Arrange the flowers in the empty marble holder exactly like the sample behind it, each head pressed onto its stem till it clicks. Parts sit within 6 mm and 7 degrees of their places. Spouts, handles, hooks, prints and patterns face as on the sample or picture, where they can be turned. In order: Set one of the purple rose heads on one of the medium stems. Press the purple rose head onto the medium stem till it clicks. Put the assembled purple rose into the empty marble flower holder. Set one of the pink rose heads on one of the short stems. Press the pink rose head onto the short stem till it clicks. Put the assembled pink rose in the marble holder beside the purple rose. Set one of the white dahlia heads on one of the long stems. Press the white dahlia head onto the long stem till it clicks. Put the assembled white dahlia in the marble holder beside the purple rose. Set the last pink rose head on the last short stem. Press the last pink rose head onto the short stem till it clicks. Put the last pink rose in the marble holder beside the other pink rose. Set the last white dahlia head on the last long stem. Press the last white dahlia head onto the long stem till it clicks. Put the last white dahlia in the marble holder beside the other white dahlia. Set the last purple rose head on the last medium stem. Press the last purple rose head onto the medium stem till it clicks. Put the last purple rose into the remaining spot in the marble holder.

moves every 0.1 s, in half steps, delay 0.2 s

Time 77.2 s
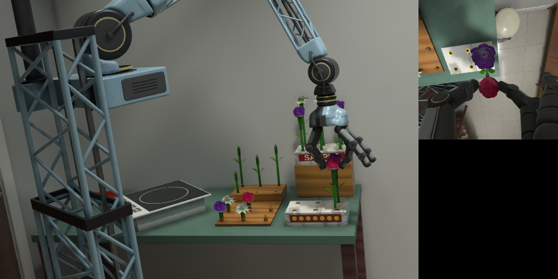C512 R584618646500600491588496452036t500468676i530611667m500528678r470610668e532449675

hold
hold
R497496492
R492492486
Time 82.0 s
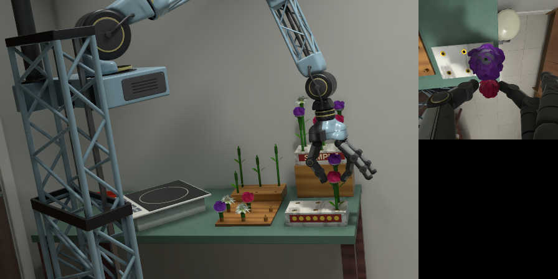C512 R584628646504600492590493457039t500467676i530611667m500530678r470610668e537455671

Rt500496500i500504497m500505500r500504497
Ri500508494r500509493
Ri500510492m500502500r500511492
Ri500509493r500510493
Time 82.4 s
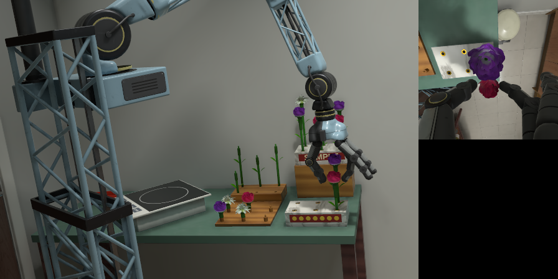C512 R584628646504600492590493457047t500464676i530613666m500534678r470611667e537455671

Ri500506495r500507495
R500494500i500504497r500504497
R500482500
R498462499i500501499r500501499
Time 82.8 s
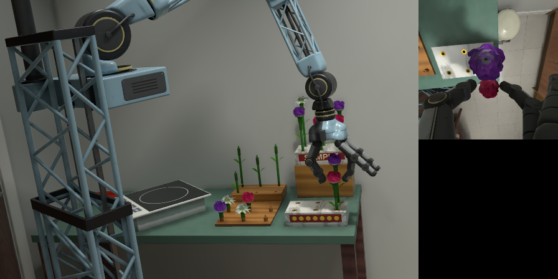C512 R584628646504600492590493457049t500463676i530623659m500535678r470623658e537455671

R496438499497500501500
R488426504495502502500t500497500m500503500
R472428512492504503500t500494500i500503497m500506500
R446448522489506506500m500505500r500502498
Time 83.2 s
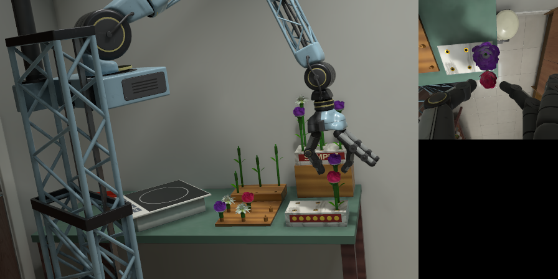C512 R584619646504600491590493457049t500463676i530622659m500535678r470623658e533449672

R422472530488510508500t500496500
R407498535486510509500
R403518535483510511500
R403530535482510512500e444548605
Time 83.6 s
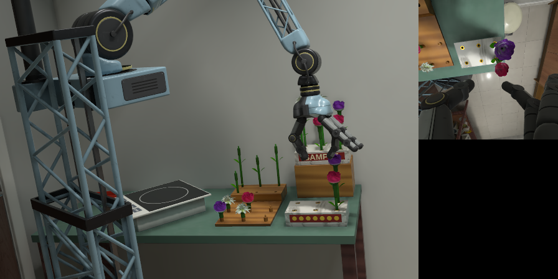C512 R571609651499599484588493452059t500458676i530622659m500540678r470623659e522441685

R404536536484512513500e443554602
R405536534484512513500e442556593
R405536534482512512500e444554583
R405536534484512513500e444554577
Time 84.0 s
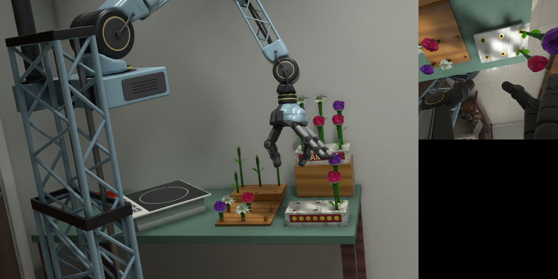C512 R551615658490596474584494446059t500458676i530622659m500540678r470623659e511448705

R405538534484510513500e445556571
R408542533487510512500e448558561
R410546532487510512500e453560555
R420552529489510511500e466562543
